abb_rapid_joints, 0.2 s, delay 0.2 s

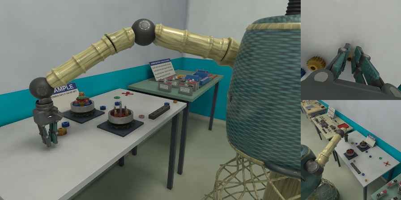R joints 105 -7 35 55 -39 -59 -116, 923 108 38, 1 0 -100, 43 90 0, 15. Torso joints 634. Base. Camera 385 744 483, 15 -93 -33, -98 -17 3
MoveAbsJ [105.4,-6.6,35.3,55.3,-38.7,-58.9,-115.9], vmax, fine, tool0;
g_MoveTo 14.9;
Set_torso [634.1];
Set_base [0.0,0.0,0.0];

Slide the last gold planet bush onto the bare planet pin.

MoveAbsJ [106.4,-6.4,35.5,56.0,-38.4,-59.2,-115.8], vmax, fine, tool0;
g_MoveTo 0.0;
